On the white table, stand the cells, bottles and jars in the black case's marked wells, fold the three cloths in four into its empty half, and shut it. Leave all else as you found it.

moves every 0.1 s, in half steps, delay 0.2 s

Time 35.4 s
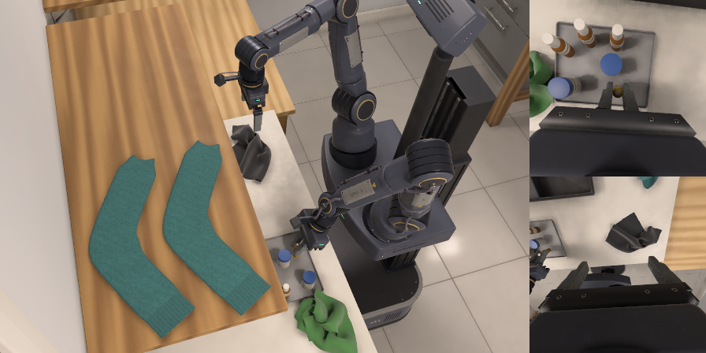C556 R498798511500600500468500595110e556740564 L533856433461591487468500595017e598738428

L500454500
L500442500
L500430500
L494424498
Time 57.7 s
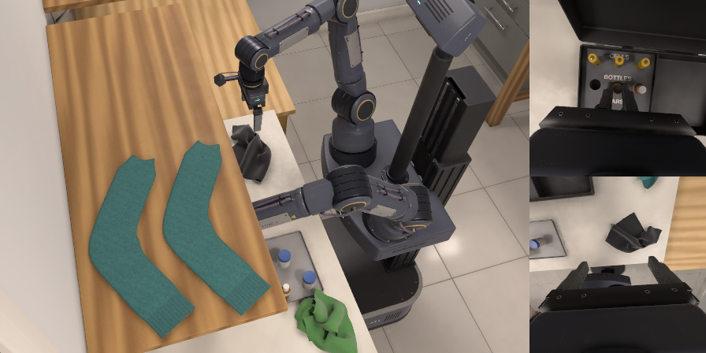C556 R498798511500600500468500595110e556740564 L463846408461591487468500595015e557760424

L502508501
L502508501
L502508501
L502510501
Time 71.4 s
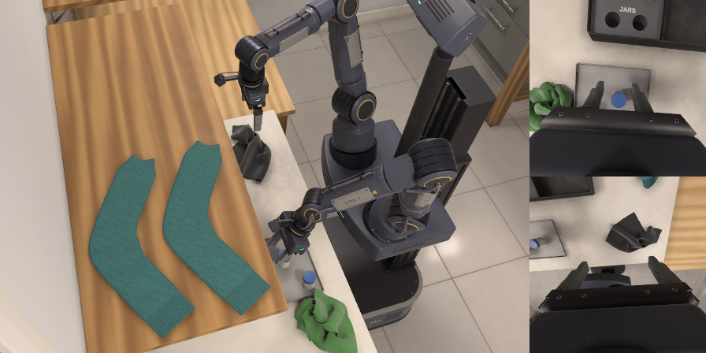C556 R498798511500600500468500595110e556740564 L521844424461591487468500595049e602738428

L506546502
L503538499
L504530501
L504522501
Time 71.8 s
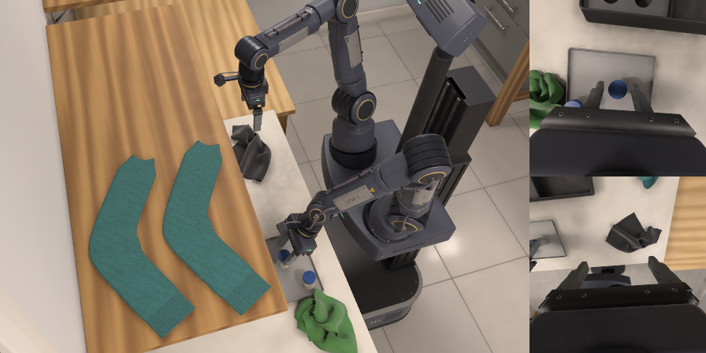C556 R498799511500600500468500595110e556740564 L524854426462591487468500595052e593738432

L502510501
hold
hold
L500498500500500500460
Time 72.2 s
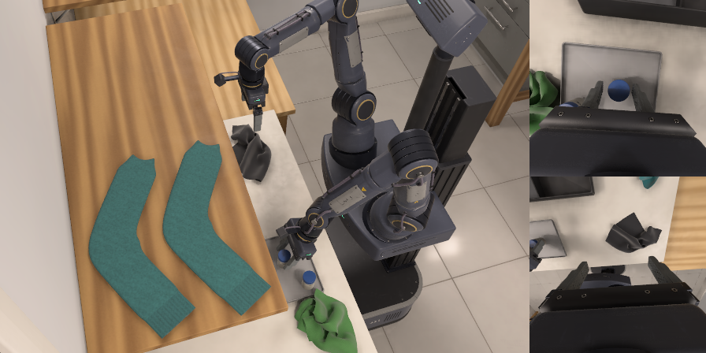C556 R498798511500600500468500595110e556740564 L524858426462591487468500595052e590739434

L500498500500500500460
L502498501499500502460
hold
L502500501500500500500
L502500501500500500463
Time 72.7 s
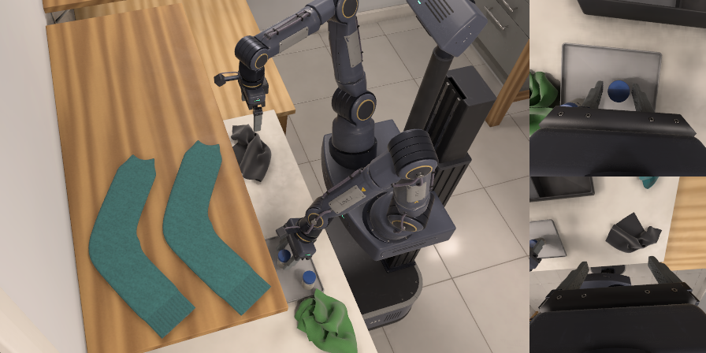C556 R498798511500600500468500595110e556740564 L524857426461591487468500595044e590738434

L502500501500500500500
hold
hold
hold
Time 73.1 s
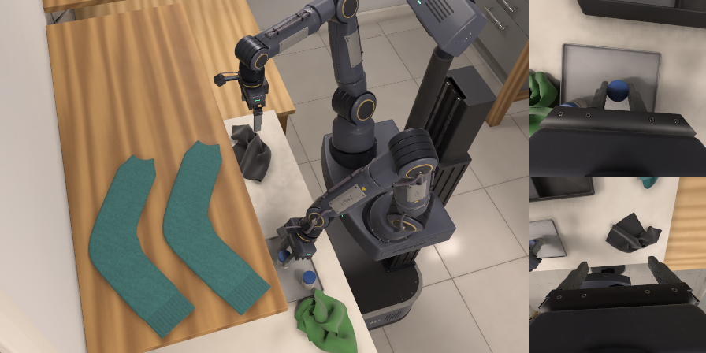C556 R498798511500600500468500595110e556740564 L524857426461591487468500595035e590738434

hold
L502486501
L502470501
L500452500
L498442499
L482444498
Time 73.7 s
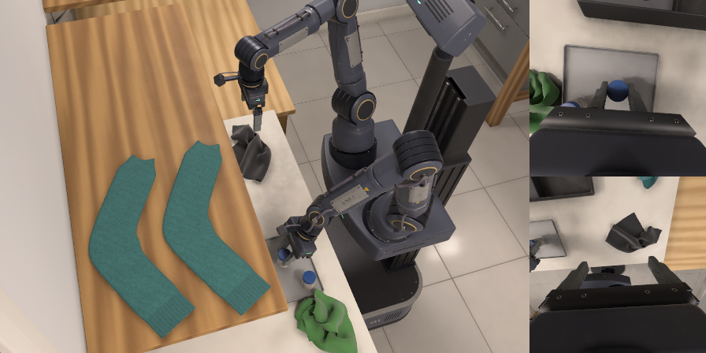C556 R498798511500600500468500595110e556740564 L524853426461591487468500595035e596738431

L458456494
L433476492
L417490491
L410496491
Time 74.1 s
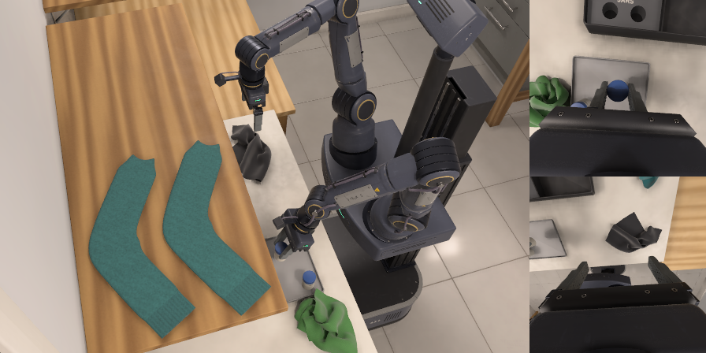C556 R498798511500600500468500595110e556740564 L517843425461591487468500595035e597738429

L411498489
L411498489
L413498490
L410498491
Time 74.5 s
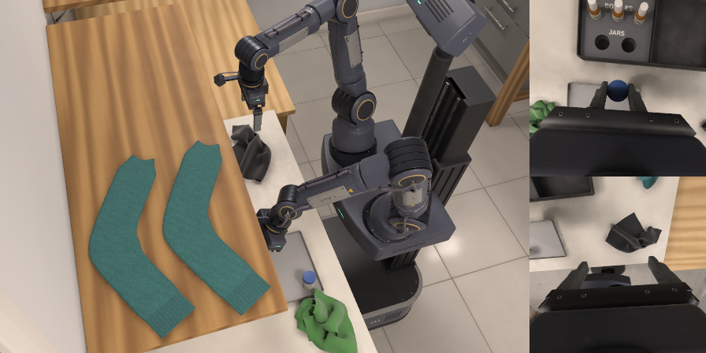C556 R498798511500600500468500595110e556740564 L498843423462592487468500595035e581742430

L417500491
L437510492
L458520494
L480524497
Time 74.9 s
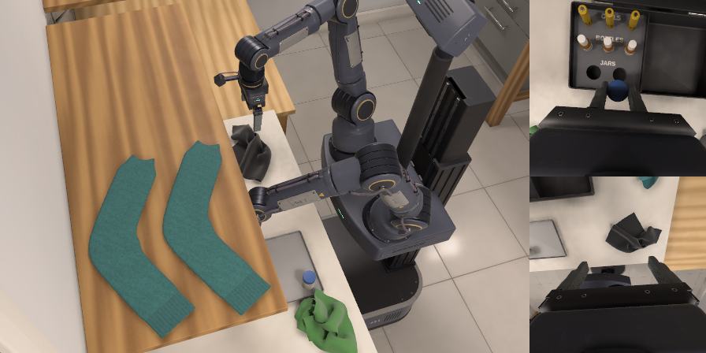C556 R498798511500600500468500595110e556740564 L479843421462591487468500595035e567749430

L494524498
L503516499
L502506501
hold
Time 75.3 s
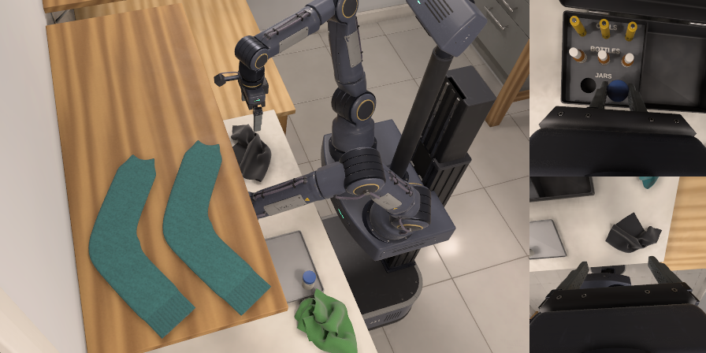C556 R498798511500600500468500595110e556740564 L475848420461591487468500595035e563752430

L502498501
hold
L504502501
L504508501
L502510501
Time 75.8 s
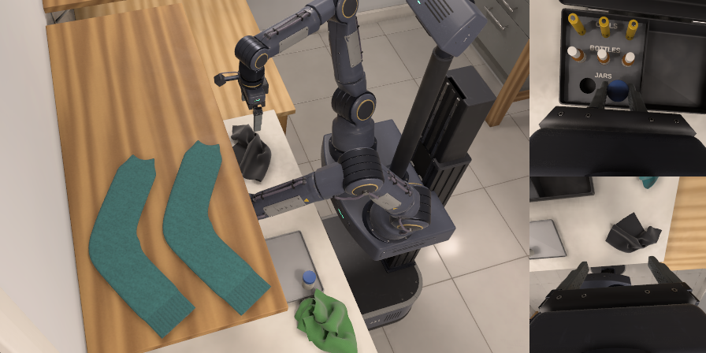C556 R498798511500600500468500595110e556740564 L475849420461591487468500595035e563752430

L503508499
L503508499
L502510501
L502510501
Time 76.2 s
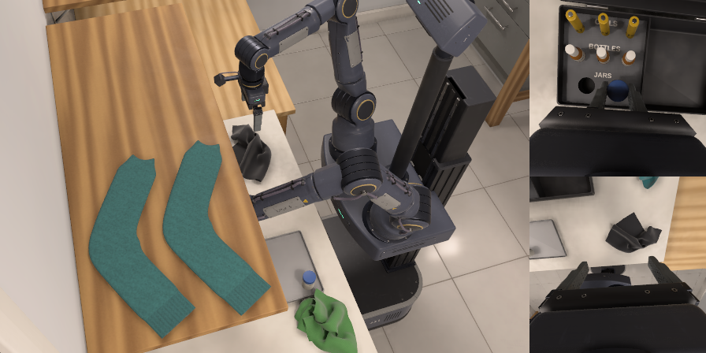C556 R498798511500600500468500595110e556740564 L475851420461591487468500595035e562753430

L502510501
L502508501
L502508501
L502510501
